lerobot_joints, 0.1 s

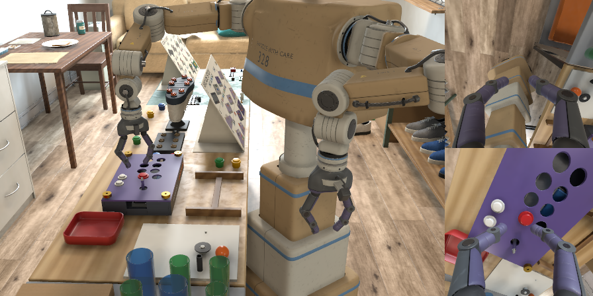R joints 91 25 -113 81 -67 4 -29, 434 -251 112, 0 0 -100, -100 8 0, 38, tips 0 -27 146, 0 27 147. L joints 101 68 -114 137 -77 -8 -45, 246 369 162, 0 0 -100, 93 -37 0, 32, tips 0 24 146, 0 -24 147. Torso joints 590. Base. Camera 871 969 749, -47 -77 -43, -85 53 -2
{"right_j1.pos": 90.7, "right_j2.pos": 25.5, "right_j3.pos": -113.2, "right_j4.pos": 80.7, "right_j5.pos": -67.1, "right_j6.pos": 3.7, "right_j7.pos": -29.4, "right_grip.pos": 30, "right_thumb_x.pos": 0.0, "right_thumb_y.pos": -27.3, "right_thumb_z.pos": 146.1, "right_index_x.pos": 0.0, "right_index_y.pos": 26.8, "right_index_z.pos": 146.7, "left_j1.pos": 100.8, "left_j2.pos": 67.8, "left_j3.pos": -114.1, "left_j4.pos": 136.8, "left_j5.pos": -77.2, "left_j6.pos": -8.1, "left_j7.pos": -44.7, "left_grip.pos": 25, "left_thumb_x.pos": 0.0, "left_thumb_y.pos": 24.2, "left_thumb_z.pos": 146.1, "left_index_x.pos": 0.0, "left_index_y.pos": -24.2, "left_index_z.pos": 146.6, "t1.pos": 589.8, "forward.pos": 0.0, "left.pos": 0.0, "turn_left.pos": 0.0}

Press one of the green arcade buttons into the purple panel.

{"right_j1.pos": 90.7, "right_j2.pos": 25.4, "right_j3.pos": -113.2, "right_j4.pos": 80.4, "right_j5.pos": -67.1, "right_j6.pos": 3.9, "right_j7.pos": -29.6, "right_grip.pos": 30, "right_thumb_x.pos": 0.0, "right_thumb_y.pos": -27.2, "right_thumb_z.pos": 146.1, "right_index_x.pos": 0.0, "right_index_y.pos": 27.3, "right_index_z.pos": 147.3, "left_j1.pos": 100.8, "left_j2.pos": 67.8, "left_j3.pos": -114.1, "left_j4.pos": 136.8, "left_j5.pos": -77.2, "left_j6.pos": -8.1, "left_j7.pos": -44.7, "left_grip.pos": 26, "left_thumb_x.pos": 0.0, "left_thumb_y.pos": 24.2, "left_thumb_z.pos": 146.1, "left_index_x.pos": 0.0, "left_index_y.pos": -24.6, "left_index_z.pos": 146.5, "t1.pos": 589.8, "forward.pos": 0.0, "left.pos": 0.2, "turn_left.pos": 0.0}
